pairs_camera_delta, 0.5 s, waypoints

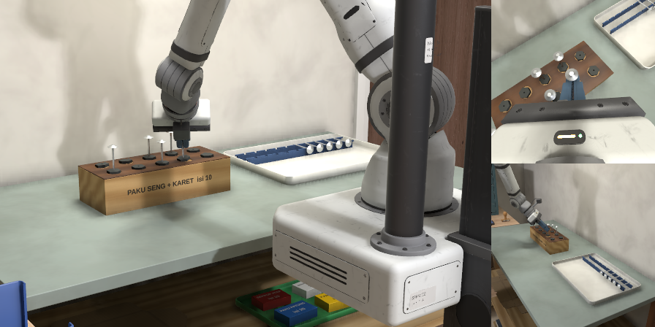R -129 -46 1674, -4 49 87, 100 -2 6, 2. Base. Camera 506, 0 -97 -26

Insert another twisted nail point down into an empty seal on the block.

position x=+4 y=-1 z=+2 rotation rx=-0.1 ry=-0.2 rz=+0.3 grip=-2 | base forward=+0 left=+0 turn_left=+0.0
